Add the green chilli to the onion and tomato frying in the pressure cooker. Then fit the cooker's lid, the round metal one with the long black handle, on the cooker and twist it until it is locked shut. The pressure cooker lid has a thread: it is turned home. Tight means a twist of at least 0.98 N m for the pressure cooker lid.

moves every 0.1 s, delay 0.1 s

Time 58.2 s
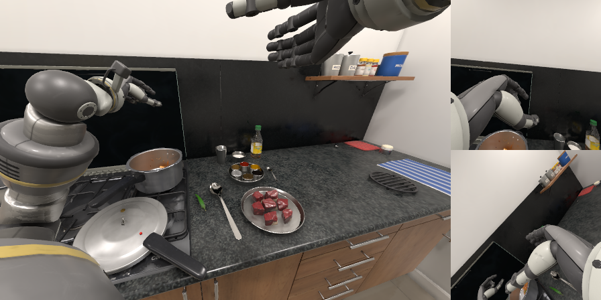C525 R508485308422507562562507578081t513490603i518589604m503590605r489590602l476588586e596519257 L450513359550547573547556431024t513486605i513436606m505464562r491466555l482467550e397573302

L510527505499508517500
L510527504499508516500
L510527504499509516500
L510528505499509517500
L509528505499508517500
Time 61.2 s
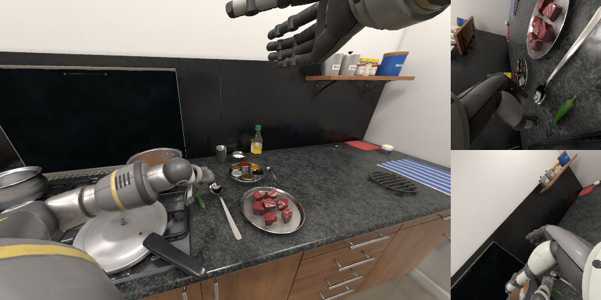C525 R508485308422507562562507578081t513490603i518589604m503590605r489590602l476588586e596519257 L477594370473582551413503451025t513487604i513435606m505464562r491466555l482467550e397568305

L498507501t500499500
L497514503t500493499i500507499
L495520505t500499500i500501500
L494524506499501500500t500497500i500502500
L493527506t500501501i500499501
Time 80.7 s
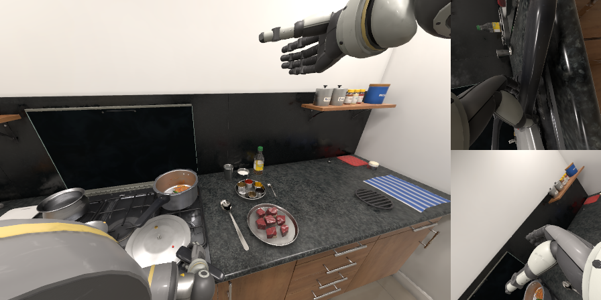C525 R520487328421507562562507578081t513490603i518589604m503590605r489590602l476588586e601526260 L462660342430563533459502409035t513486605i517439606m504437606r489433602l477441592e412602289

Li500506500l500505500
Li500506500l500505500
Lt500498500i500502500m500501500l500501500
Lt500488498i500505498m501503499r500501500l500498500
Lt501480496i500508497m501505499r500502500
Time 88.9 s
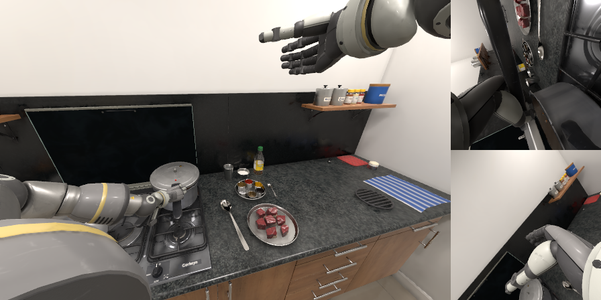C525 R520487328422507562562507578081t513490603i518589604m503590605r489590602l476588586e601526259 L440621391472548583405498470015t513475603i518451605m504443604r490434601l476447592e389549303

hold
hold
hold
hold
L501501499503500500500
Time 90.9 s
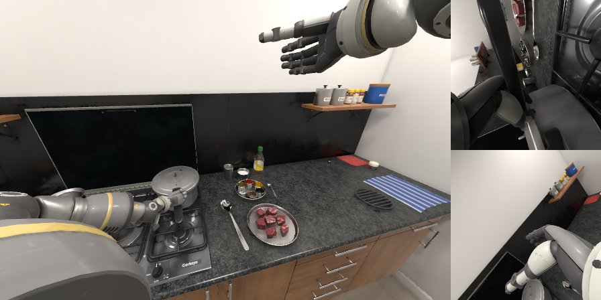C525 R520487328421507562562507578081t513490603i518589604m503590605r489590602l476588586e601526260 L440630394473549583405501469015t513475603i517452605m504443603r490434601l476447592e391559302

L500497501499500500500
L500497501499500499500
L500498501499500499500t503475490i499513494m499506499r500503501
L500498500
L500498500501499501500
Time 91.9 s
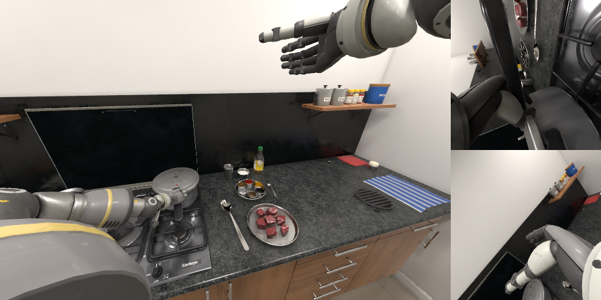C525 R520487328422507562562507578081t513490603i518589604m503590605r489590602l476588586e601526259 L440630394474554580405501469012t515473602i518453603m504443604r490434602l476447592e391558303

L500499500499500499500t499481493i499508497m500506498r500504500
Lt499492498i500503499m500503499r500502500
Lt501500500i500499500m500499500r500499500
Lt501500500l500499500
Lt500499500m500499500r500499500l500498500
Lt500499500i500500499m500499500r500499500
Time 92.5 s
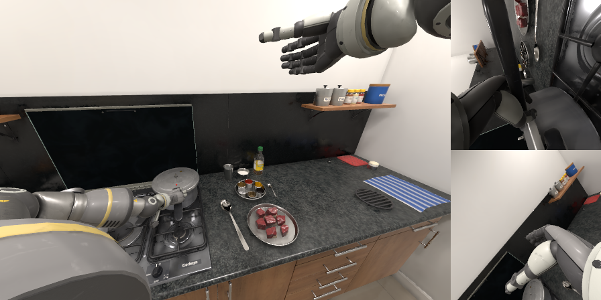C525 R520487328421507562562507578081t513490603i518589604m503590605r489590602l476588586e601526260 L440630394474554580405501469018t516477603i518451604m504442605r490432602l476446592e391557303

Lt499501500i500498500m500498500r500497500l500497500
L500500500t499506500i500492501m500493500r500494500l500493500
Lt498513501i500481501m499488500r500491500l500488500
Lt497517501i499477501m499486500r500492500l500488500
Lt498510501i499487500m499493500l501489500
Lt499503500i500496500m500499500r500499500
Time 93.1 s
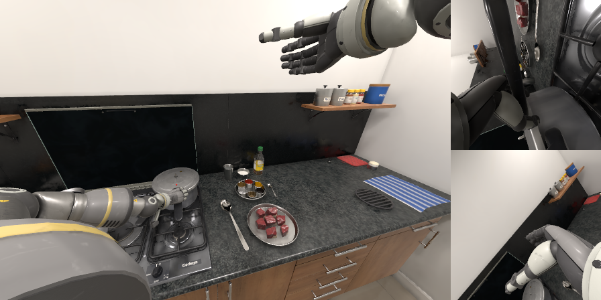C525 R520487328421507562562507578081t513490603i518589604m503590605r489590602l476588586e601526260 L440629394475554580405501469051t513492604i517429605m503428605r490422602l476432592e391558303

Lt499499500m500503500r500501500
Lr500503500e501496503
hold
Lr500503500e501494503
Lr500503500
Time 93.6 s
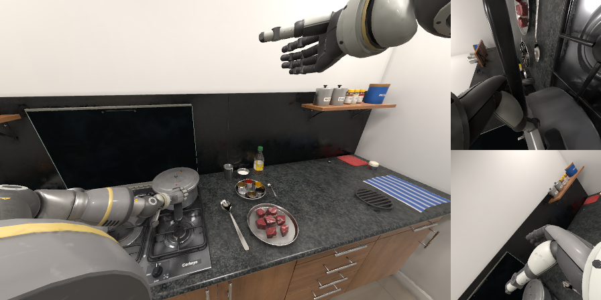C525 R520487328422507562562507578081t513490603i518589604m503590605r489590602l476588586e601526260 L440630394475555580405501469048t512491604i518431605m503430605r490425602l477429592e391556304

Lr500503500e503494506
Lr500503500
Lr500503500
Le502495504
hold
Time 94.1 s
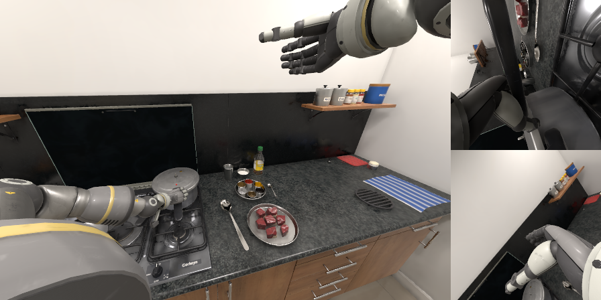C525 R520487328422507562562507578081t513490603i518589604m503590605r489590602l476588586e601526260 L440630394475555580405501469048t512491604i518431605m503430605r490429602l477429592e392553306

hold
Le501495503
hold
hold
Le501496503
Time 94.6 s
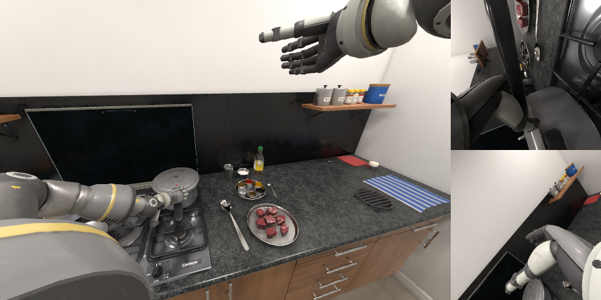C525 R520487328422507562562507578081t513490603i518589604m503590605r489590602l476588586e601526260 L440630394475555580405501469048t512491604i518431605m503430605r490430602l477429592e393552307

L500499499499500500500t500502500i500498500m500498500r500498500l500498500
L501493498497501500500t500506500i500494500m500494500r500494500l500497500
L500490496494503500500t500509500i500491500m500491500r500491500l500494499
L501487496492505499500t500511500i500490500m500489500r500489500l500493498
L499490496490506499500t500512500i500489500m500489500r500489500l500490496
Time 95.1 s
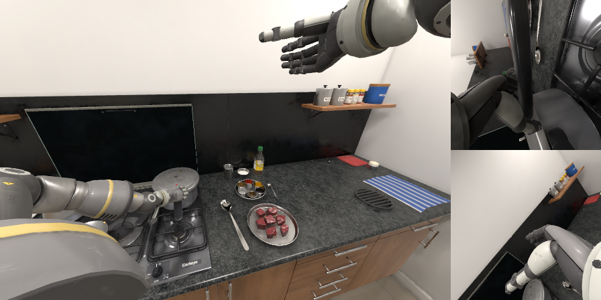C525 R520486328421507562562507578081t513490603i518589604m503590605r489590602l476588586e601526260 L440625393479562575403499474067t512501604i518421605m503420605r490420602l477421590e391548306

L496494498488507499500t500512499i500489499m500489500r500490500l500490495
L491497499488508499500t501511497i500489497m500489498r500491499l500492495
L488499498488507499500t501511495i500490495m500488496r500489496l500491494
L486500497488507500500t500511494i500489494m500488494r500488494l499489492
L485500496488507500500t499512494i500488493m500489494r500490495l499489492
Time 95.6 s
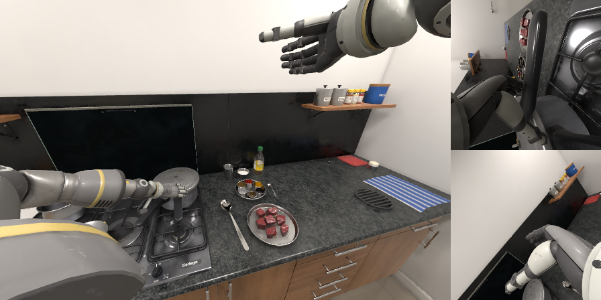C525 R520486328421507562562507578081t513490603i518589604m503590605r489590602l476588586e601526260 L435625391489577563401496487081t513516600i518406601m503404602r490405599l477411585e390545304

L485500496489506499500t498509494i500491494m500491494r500491495l498489490
L484501496489506499500r500494496
L484501496489506499500t500502498
L484501496490506499500i500499500
L485502496490506500500t501500500
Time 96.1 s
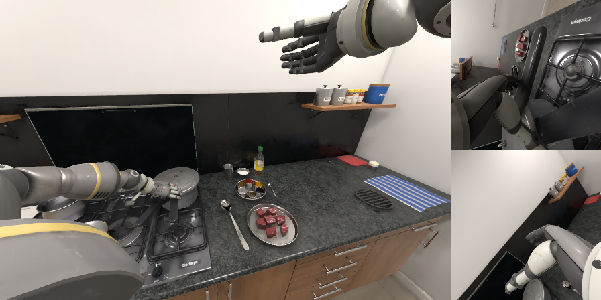C525 R520487328422507562562507578081t513490603i518589604m503590605r489590602l476588586e601526260 L427625388497588547400497499081t512525595i518395594m503396596r490396593l476402578e390545305

L486502496490506500500
L487502497491506499500i501502501
Re500501500 L488503497492505499500e509501510
L490504497492504499500i502503502
L494503499493503495500i503504502
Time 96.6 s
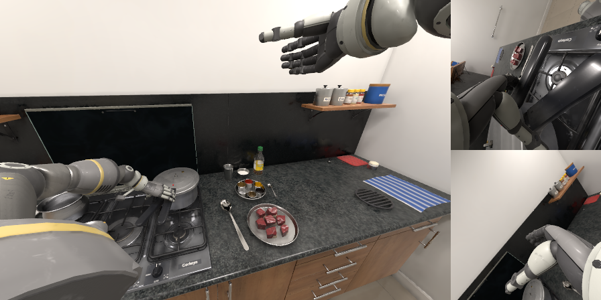C525 R520487328422507562562507578081t513490603i518589604m503590605r489590602l476588586e601526260 L421627386502595532400499509081t512525594i516394593m503395596r490395593l476401577e394547310

L498505499493502491500i502505503
L500505501493501488500i503505503
L500505501494500488500
L500504501495500490500
L500502500497501493500t500498502i500501501m500502502r500502502l500502502
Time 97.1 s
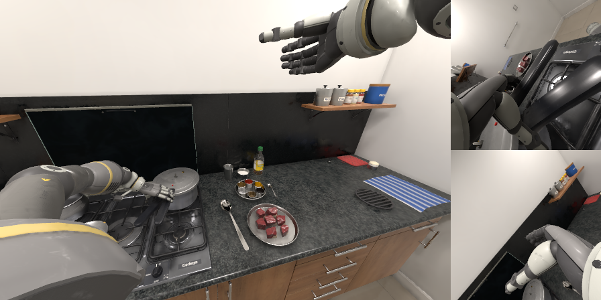C525 R520487328422507562562507578081t513490603i518589604m503590605r489590602l476588586e601526260 L421629386521596520402520509081t512525594i519397595m503395596r490395593l476401577e402554316

L501500500t500496504i499500500m500505504r500505504l500505504
L502498500t500496503i499499499
L503497499t500496502m500506504r500506504l500505504
L503497500m500506504r500506504l500504503
L503497500m500506503r500506503l500505504
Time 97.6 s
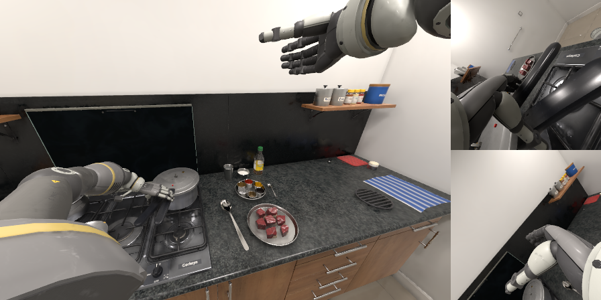C525 R520487328421507562562507578081t513490603i518589604m503590605r489590602l476588586e601526260 L422628386524595519403523510081t512520598i518396594m503402601r490402598l476409584e403554317

L502497500t500498501m500506503r500506503l500506504
Lt500497502m500506503r500506503
Lt500497502l500502501
L501500500499500500500t500497502m500499500r500505501l500502501
L500501500t500496502m500499499r499500500l500504502
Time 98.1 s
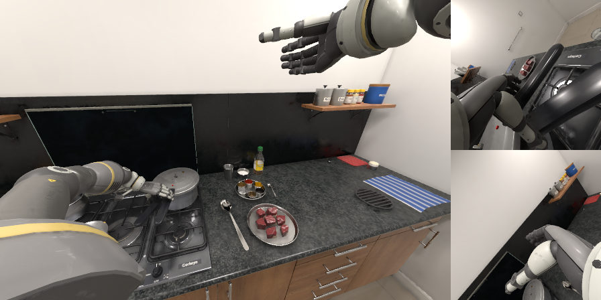C525 R520487328421507562562507578081t513490603i518589604m503590605r489590602l476588586e601526260 L423627386524595519403523510081t512516600i518396594m503408604r490410602l477416588e402554317

Lt500495503r500499500l500505502
Lt500494503r500499500l500505502
Lt500494503l500505502
Lt501498501m500501500r500498499l500502500
Lt501490503i500503502m500503501l499484492
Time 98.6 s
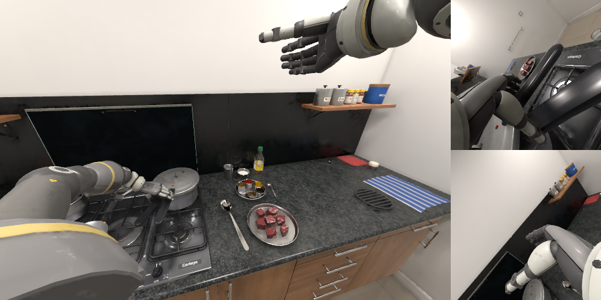C525 R520487328422507562562507578081t513490603i518589604m503590605r489590602l476588586e601526260 L423628386524595518403522510081t512512603i518396594m503406603r489408601l477425592e403554317

Lt501479504i499508504m500507501
Lt501468504i499512506m500510502
Lt501469503i499511504m500511502r500501500
Lm500512502r500502500l500499499
Lt500475500i500509503m500516502r500505502l500502501
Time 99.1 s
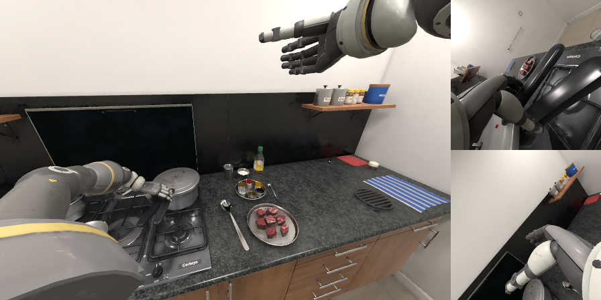C525 R520487328422507562562507578081t513490603i518589604m503590605r489590602l476588586e602526260 L423628386524595518403522510075t513497606i517407600m503410604r489407601l476409584e403554317

Lt499479500i500508503m500515502r500504501l500503502
Lt498480500i500509504m500516502l500503502
Lt498481499i500507503m500513501r500505501l500503502
Lt498476494i500512504m500518499r500505501l500504502
Lm500516499r500505501l500505503
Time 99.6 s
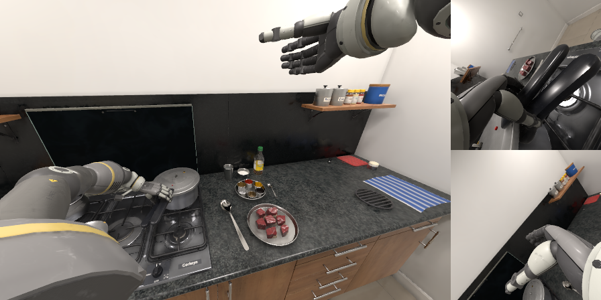C525 R520487328422507562562507578081t513490603i518589604m503590605r489590602l476588586e601526260 L423628386524595518403523510060t514490607i517416604m504418606r490414602l476413586e403554317

Ll500505503
Lt500471490i500511503m500520498r500503500l501506503
Lt502473491i500516500m500523497l501508503
Lr500502500l501509503
Lt503479493r500503500l500510502
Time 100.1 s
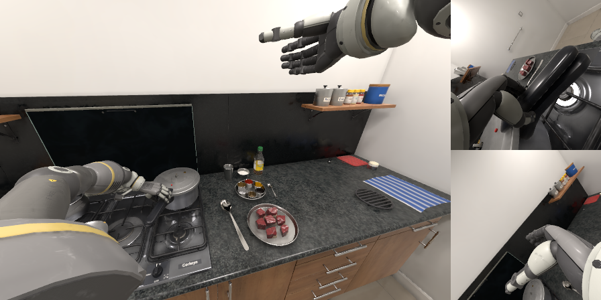C525 R520487328422507562562507578081t513490603i518589604m503590605r489590602l476588586e601526260 L423627386524595519403522510035t510477603i517430607m504429606r490418603l477424591e402554317

Lt505478492m500514497l500507501
R499500501 L500502500500500499500
Lr500503500
hold
hold
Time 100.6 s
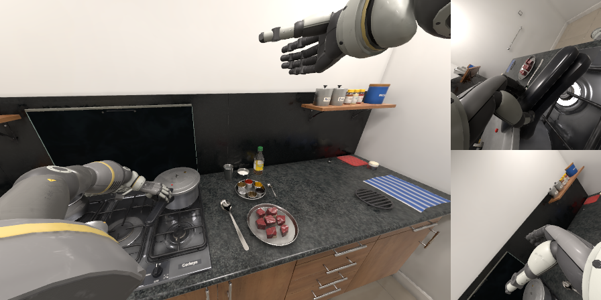C525 R520487328422507562562507578081t513490603i518589604m503590605r489590602l476588586e601526260 L423627386523595519403522510035t510476603i517429606m504428606r490422603l477431592e402553317

Lr500503500
hold
hold
Lr500503500
hold
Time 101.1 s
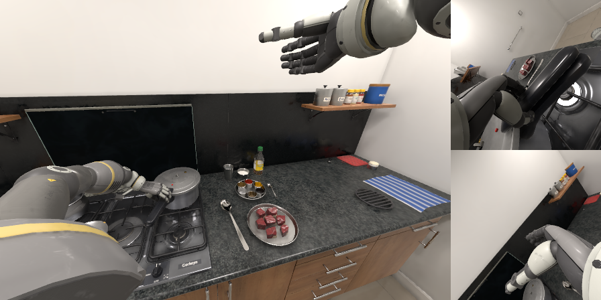C525 R520487328421507562562507578081t513490603i518589604m503590605r489590602l476588586e601526260 L423627386523595519403522510035t510476603i517429606m504428606r490425603l477431592e402553317

hold
hold
hold
hold
hold
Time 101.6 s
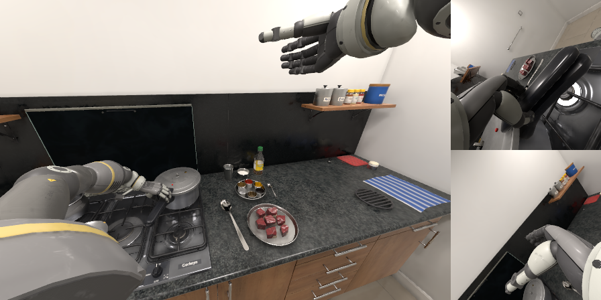C525 R520487328421507562562507578081t513490603i518589604m503590605r489590602l476588586e601526260 L423627386523595519403522510035t509476603i517429606m504428606r490425603l477431592e402553317

hold
hold
hold
Lt507479492
hold
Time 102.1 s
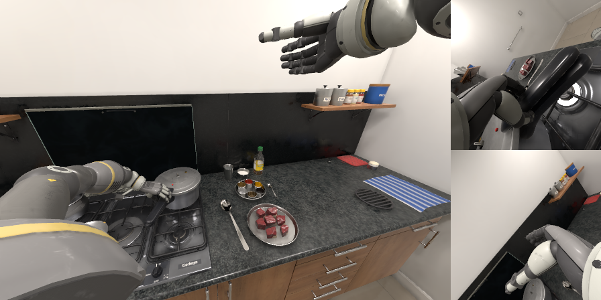C525 R520487328421507562562507578081t513490603i518589604m503590605r489590602l476588586e601526260 L423627386523595519403522510035t509476603i517429606m504428606r490425603l477431592e402553317

hold
hold
hold
hold
hold
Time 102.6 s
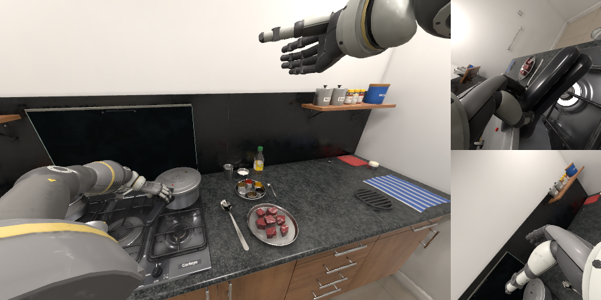C525 R520487328421507562562507578081t513490603i518589604m503590605r489590602l476588586e601526260 L423627386523595519403522510035t509476603i517429606m504428606r490425603l477431592e402553317

hold
Lt508479492
hold
hold
hold
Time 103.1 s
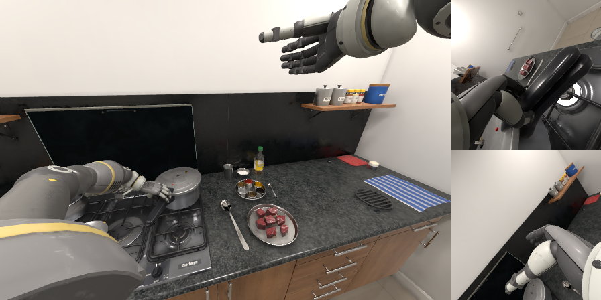C525 R520487328421507562562507578081t513490603i518589604m503590605r489590602l476588586e601526260 L423627386523595519403522510035t509476603i517429606m504428606r490425603l477431592e402553317

hold
hold
hold
Lt509479492i499510499
hold
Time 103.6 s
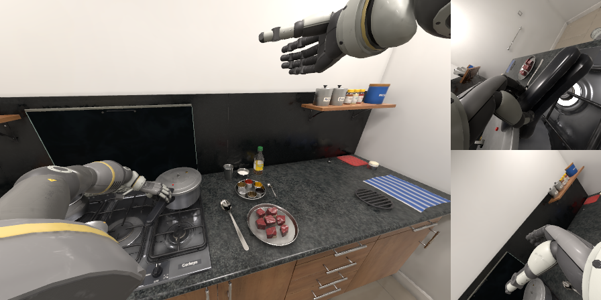C525 R520487328421507562562507578081t513490603i518589604m503590605r489590602l476588586e601526260 L423627386523595519403522510035t509476603i517429606m504428606r490425603l477431592e402553317

hold
hold
hold
hold
hold
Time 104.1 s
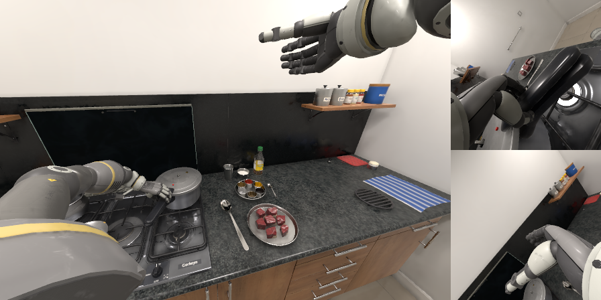C525 R520487328421507562562507578081t513490603i518589604m503590605r489590602l476588586e601526260 L423627386523595519403522510035t509476603i517429606m504428606r490425603l477431592e402553317

hold
Lt510479492
hold
hold
hold
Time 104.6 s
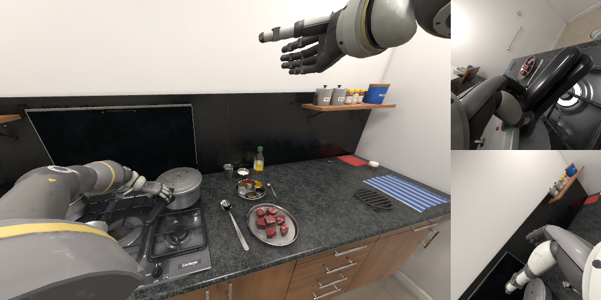C525 R520487328421507562562507578081t513490603i518589604m503590605r489590602l476588586e601526260 L423627386523595519403522511035t509476603i517429606m504428606r490425603l477431592e402553317

hold
hold
Lt511479492m499516496r499503500
hold
hold
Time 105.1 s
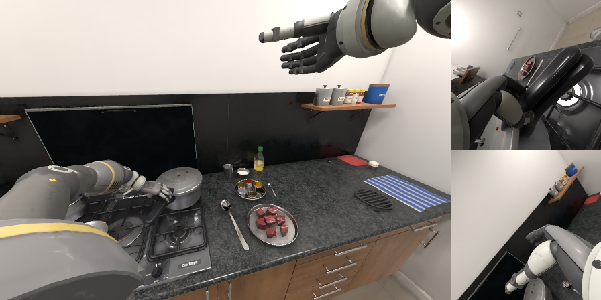C525 R520487328421507562562507578081t513490603i518589604m503590605r489590602l476588586e601526260 L423627386523595519403522511035t509476603i517429606m504428606r489424603l477431592e402553317

hold
hold
hold
hold
hold
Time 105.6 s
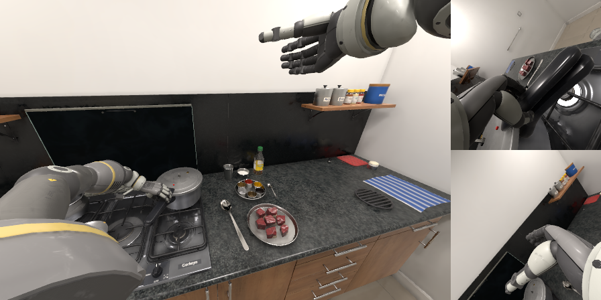C525 R520487328421507562562507578081t513490603i518589604m503590605r489590602l476588586e601526260 L423627386523595519403522511035t509476603i517429606m503427606r489424603l477431592e402553317

Lt513479492
hold
hold
hold
hold
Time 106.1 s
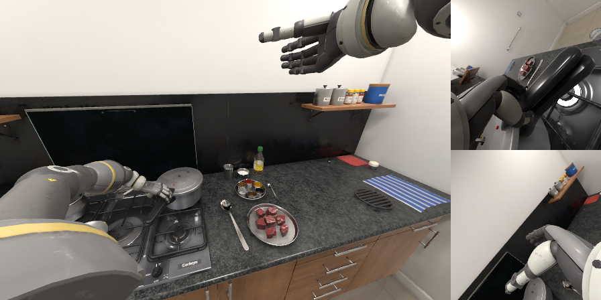C525 R520487328421507562562507578081t513490603i518589604m503590605r489590602l476588586e601526260 L423627386523595519403521511035t509476603i517429606m503427606r489424603l477431592e402553317

hold
hold
hold
hold
hold
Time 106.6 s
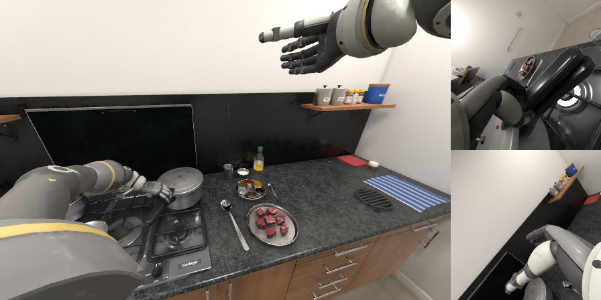C525 R520487328421507562562507578081t513490603i518589604m503590605r489590602l476588586e601526260 L423627386523595519403521511034t510475602i517429606m503427606r489424603l477431592e402553317

hold
L497502500
hold
hold
hold
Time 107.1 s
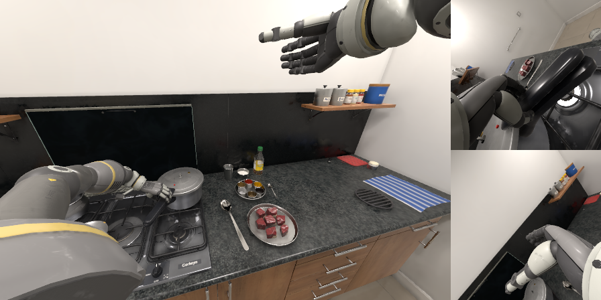C525 R520487328421507562562507578081t513490603i518589604m503590605r489590602l476588586e601526260 L423627386523595519403521511034t510475602i517429606m504427606r489424603l477431592e402553317

hold
hold
hold
hold
Lt514480492
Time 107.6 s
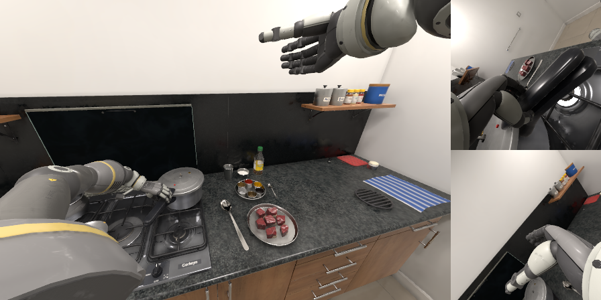C525 R520487328421507562562507578081t513490603i518589604m503590605r489590602l476588586e601526260 L423627386523595519403521512034t509475602i517429606m504427606r490424603l477431592e402553317

hold
hold
hold
hold
hold
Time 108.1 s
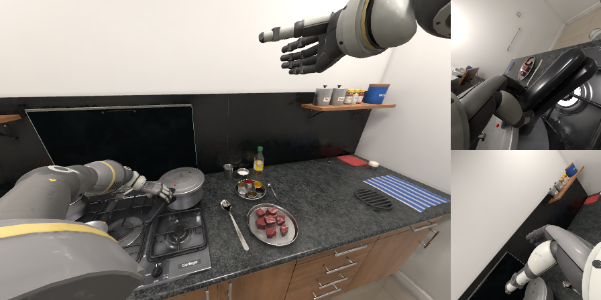C525 R520487328421507562562507578081t513490603i518589604m503590605r489590602l476588586e601526260 L423627386523595519403521512034t510475602i517429606m504427606r490423603l477431592e402553317

hold
hold
hold
hold
hold
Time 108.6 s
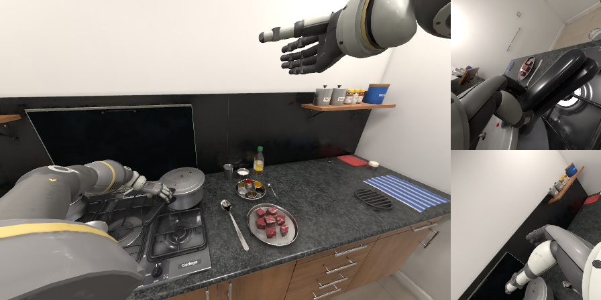C525 R520487328421507562562507578081t513490603i518589604m503590605r489590602l476588586e601526260 L423627386523595519403521512034t510475602i517429606m504427606r490423603l477431592e402553317

hold
hold
hold
Lt515480492i498510499r499504500
hold
